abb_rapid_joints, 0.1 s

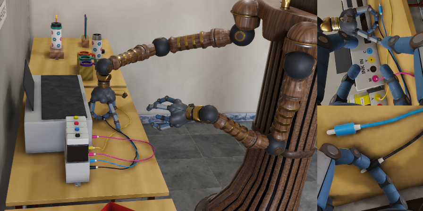R joints 41 72 -88 76 72 -87 15, 791 -284 1, 0 1 -100, 94 33 0, 9, tips 0 -14 163, 145 0 158, 0 14 163, -141 0 161. L joints 46 -15 -55 132 38 -67 1, 593 -64 124, 63 -73 -28, -66 -31 -68, 65, tips 0 43 179, 43 0 179, 0 -42 179, -42 0 179. Torso joints 341. Base. Camera 1213 1594 959, -33 -85 -41, -94 32 9
T_ROB_R: MoveAbsJ [41.0,71.7,-88.2,75.8,72.0,-87.0,15.5], vmax, fine, tool0;
T_ROB_R: g_MoveTo 9.0;
T_ROB_R: Set_thumb [0.0,-14.2,163.0];
T_ROB_R: Set_index [145.3,0.1,158.1];
T_ROB_R: Set_middle [-0.3,14.4,162.9];
T_ROB_R: Set_ring [-141.1,0.0,161.4];
T_ROB_L: MoveAbsJ [46.2,-15.0,-54.6,131.5,37.9,-67.2,0.6], vmax, fine, tool0;
T_ROB_L: g_MoveTo 65.4;
T_ROB_L: Set_thumb [0.0,42.5,178.6];
T_ROB_L: Set_index [42.5,0.1,178.8];
T_ROB_L: Set_middle [-0.3,-42.5,178.7];
T_ROB_L: Set_ring [-42.4,0.2,178.6];
Set_torso [341.1];
Set_base [0.0,0.0,0.0];

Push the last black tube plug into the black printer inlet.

T_ROB_R: MoveAbsJ [41.0,71.7,-88.3,76.0,71.7,-87.0,15.8], vmax, fine, tool0;
T_ROB_R: g_MoveTo 0.0;
T_ROB_R: Set_thumb [0.0,-8.7,159.3];
T_ROB_R: Set_index [137.3,0.1,164.1];
T_ROB_R: Set_middle [-0.4,5.5,157.6];
T_ROB_R: Set_ring [-133.1,0.0,167.4];
T_ROB_L: g_MoveTo 65.9;
T_ROB_L: Set_thumb [0.0,42.8,178.7];
T_ROB_L: Set_index [42.9,0.1,178.9];
T_ROB_L: Set_middle [-0.3,-42.9,178.8];
T_ROB_L: Set_ring [-42.8,0.2,178.7];
Set_base [0.2,0.1,0.0];
